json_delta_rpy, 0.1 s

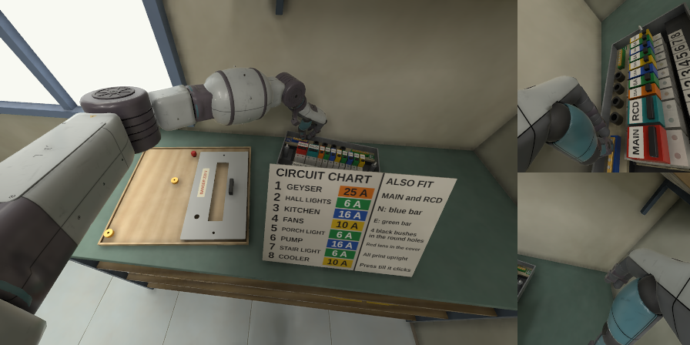R 469 -547 410, 0 0 -100, 87 -49 0, 119, tips 21 -14 152, 30 130 154, 6 130 155. L 829 -162 78, 17 5 -98, -27 96 0, 0, tips 22 -46 153, 24 -70 156, 8 -54 93. Base. Head 3 52. Camera 196 4 623, 62 3 -78, 5 -100 0

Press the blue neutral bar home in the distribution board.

{"left": {"position": {"x": 0.1, "y": 3.1, "z": -2.9}}}
